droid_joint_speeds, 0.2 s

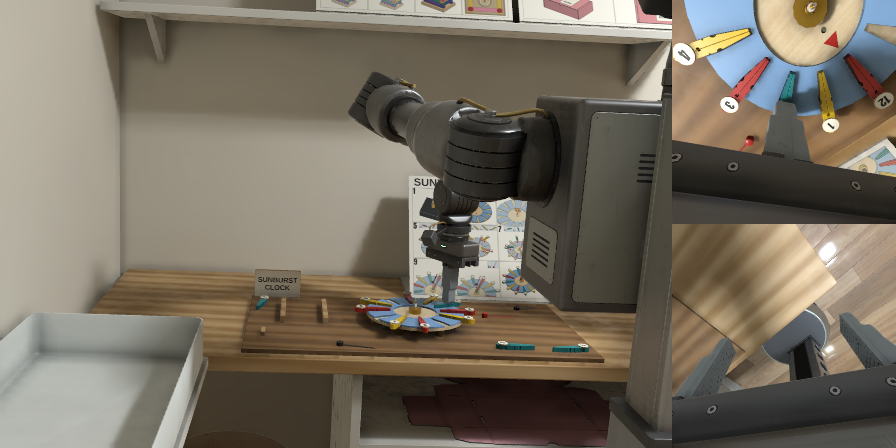R joints 134 43 -118 132 -72 26 -154, 403 -284 258, 0 0 -100, -50 -87 0, 110. L joints 100 19 -121 90 -63 10 101, 557 185 57, 0 0 -100, 86 50 0, 0. Torso joints 706. Camera -963 526 488, 98 -6 -19, -6 -100 5

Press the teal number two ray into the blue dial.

[0.00, 0.00, 0.00, 0.00, 0.00, 0.00, 0.00, 0.00, -0.01, 0.00, 0.00, -0.01, 0.01, -0.01, 0.00, 1.00, 0.000]
